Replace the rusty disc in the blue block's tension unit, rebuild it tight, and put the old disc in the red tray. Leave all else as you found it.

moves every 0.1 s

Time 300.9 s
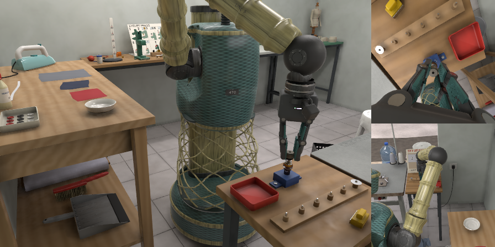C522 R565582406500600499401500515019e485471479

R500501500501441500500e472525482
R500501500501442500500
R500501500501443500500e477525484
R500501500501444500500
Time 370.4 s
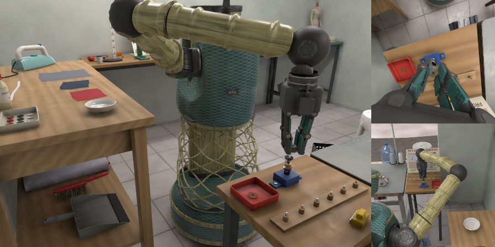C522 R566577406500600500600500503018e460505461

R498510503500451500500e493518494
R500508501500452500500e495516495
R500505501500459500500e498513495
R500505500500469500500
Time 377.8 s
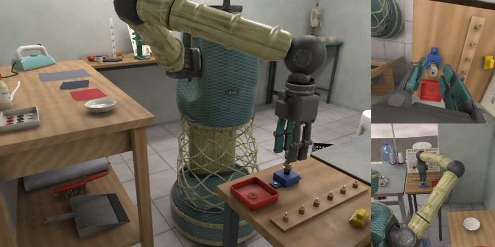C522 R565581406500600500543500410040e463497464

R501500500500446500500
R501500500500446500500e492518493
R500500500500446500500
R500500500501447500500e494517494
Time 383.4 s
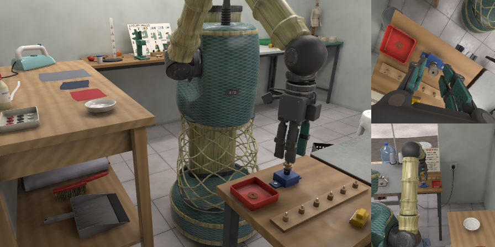C522 R565582406500600500565500576040e520459496

R500500500500442500500e458505481
R501499501500441500500
R500500500501441500500e458512480
R500500500501441500500
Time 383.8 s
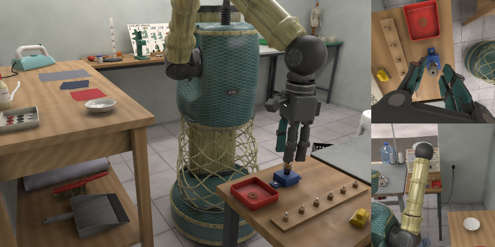C522 R566582406499600500483500598040e503463488

R500500500500441499500e462516480
R500500500500441499500
R500501501500441500500e466520480
R501501500500441500500
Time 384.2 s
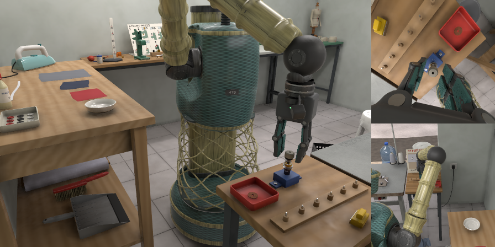C522 R565582406500600500412500548040e487470480

R500500500501442500500e471523482
R500499500501443500500
R500500500500443500500e476523485
R500501501500444500500
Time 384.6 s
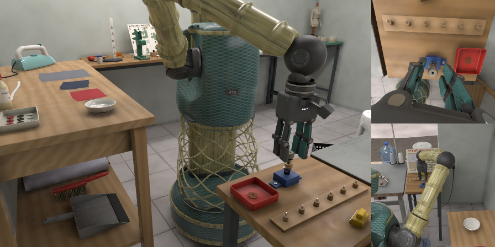C522 R565582406500600500407500464040e475480473

R500501501500444500500e480523487
R501500500500445500500
R501500500501446500500e485522489
R501500500501446500500
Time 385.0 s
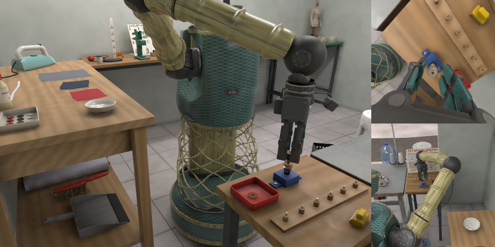C522 R565582406500600500464500407040e468489468

R500500500500446499500e486521491
R500500501500446499500
R500500501500446500500e490520491
R501500500500446500500
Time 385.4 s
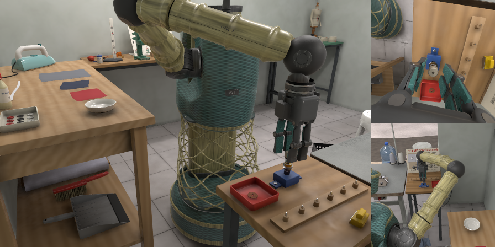C522 R565581406500600500543500410040e463498464

R500500500500447500500e492519492
R500500500500447500500
R500500500500446500500e494516494
R501500501500446500500
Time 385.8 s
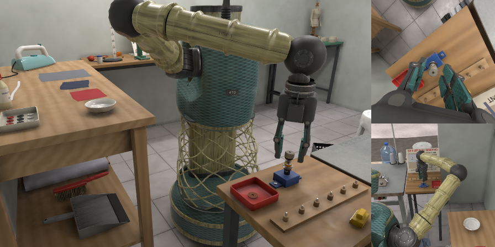C522 R565581406500600500595500469040e460505461

R501500501500447500500e495516494
R500500500500448500500
R500500500501449500500e496515495
R500499500501451500469
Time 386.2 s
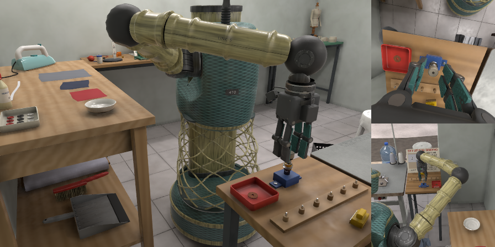C522 R565581406500600500589500546040e458512459

R500500500500466500500
R501500500500486500500
R501500501500497500500
hold
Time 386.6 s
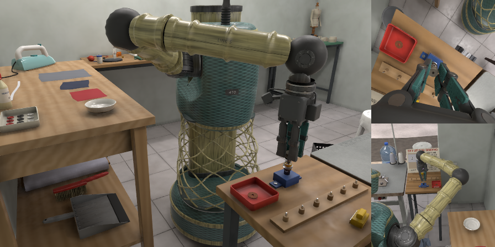C522 R565581406500600500571500571019e457513458

R500500500500515500500e500500500
R500500500500535500500
R500500500500547500500e503489504
R501500500499551500500
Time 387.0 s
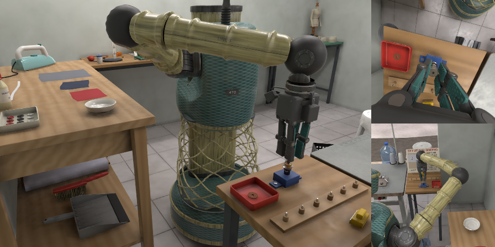C522 R565581406500600501594500535019e458511459

R500500500499552500500e504486505
R500500500500552501500
R500500500500552501500e506485505
R500500500500552501500
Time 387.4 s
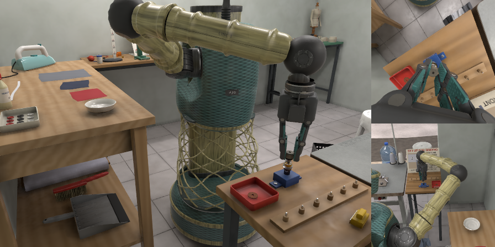C522 R565581406501600500591500458019e460504461

R500500500500553501500e507484506
R500500500500554501500
R500500500500554501500e510482507
R500500500500554501500
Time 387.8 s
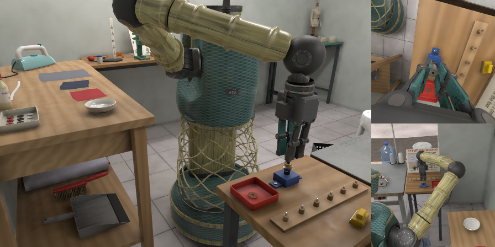C522 R565581406501600500533500406019e463497464

R500500500500554501500e512481508
R500500500500554501500
R500500500500554501500e514481509
R500500500500554501500
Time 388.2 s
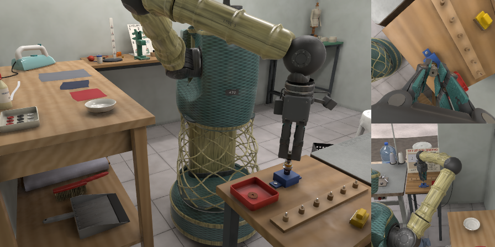C522 R565582406500600500454500411019e468488468

R500500500500555501500e517479511
R500500500500556501500
R500500500500556500500e521478513
R500500500500557501500
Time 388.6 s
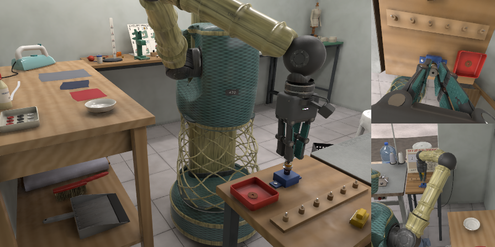C522 R565582406501600500403501475019e476479473

R500500500500558501500e526478514
R500500500500559501500
R500500500500559501500e531479517
R500500500500559501500
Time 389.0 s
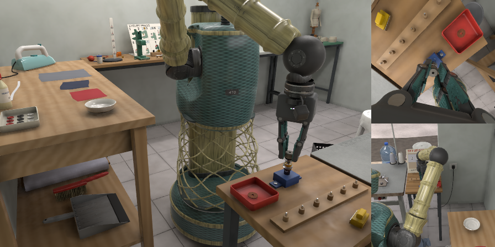C522 R565582406501600500419501559018e487470480

R500500500500559501500e536482518
R500500500500559501500
R500500500500559501500e539486519
R500500500500559501500
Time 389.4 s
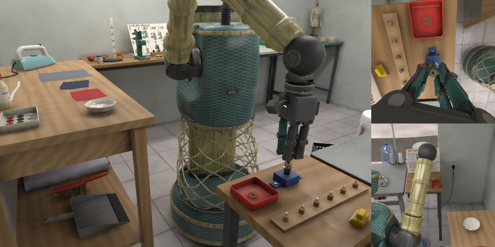C522 R565582406501600500495500600018e503462488

R500500500501559501500e542491519
R500500500501558501500
R500500500500553501500e539496517
R500500500500545501500
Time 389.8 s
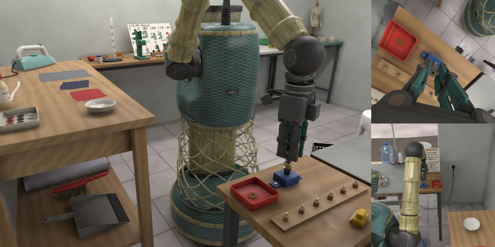C522 R565582406501600500573499569018e520459496

R500500500500527501500e527500512
hold
R500499500500501501500
hold
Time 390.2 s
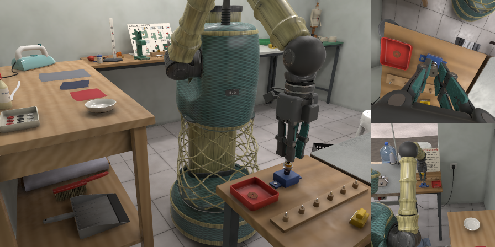C522 R565582406501600500587499549018e526459499

R500499500500500501522
hold
hold
hold
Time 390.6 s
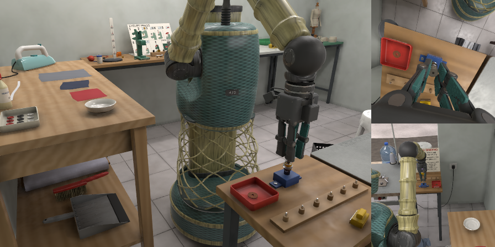C522 R565582406500600500587500549022e526459499

hold
hold
R500501500500497500500
R500501500500484500500
